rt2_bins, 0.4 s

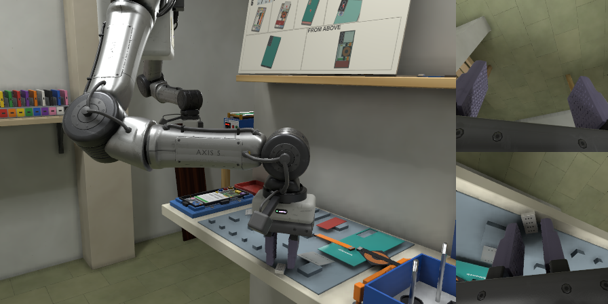R 277 -578 21, 0 0 -100, -92 40 0, 23. L 140 235 49, 0 0 -100, 0 100 0, 94. Base. Camera 122 -1128 314, 11 97 -21, 99 -11 1

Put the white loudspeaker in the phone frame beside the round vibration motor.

0 128 128 124 128 128 127 193 128 128 128 128 128 128 0 128 128 128
